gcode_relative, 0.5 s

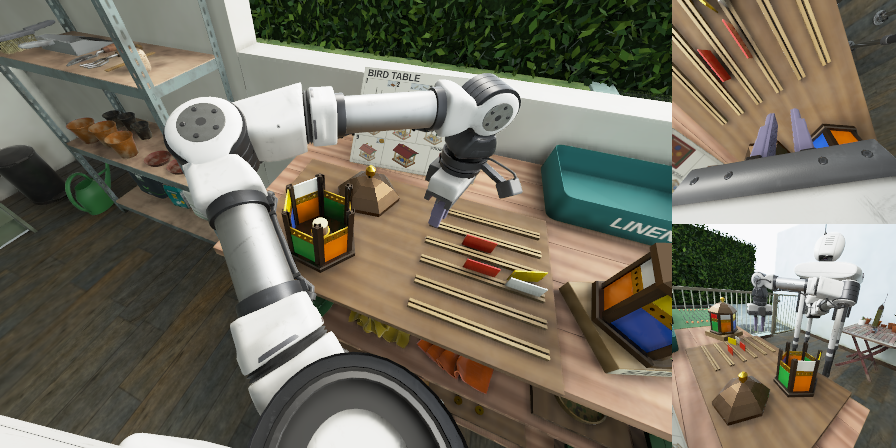R 643 -122 184, 0 0 -100, -86 51 0, 20. Base. Camera 247 14 577, 65 12 -75, 18 -98 0

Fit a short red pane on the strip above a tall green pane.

G91 G1 X-3.7 Y-103.9 Z-42.6 A0.2 B0.3 C16.0 S20.3
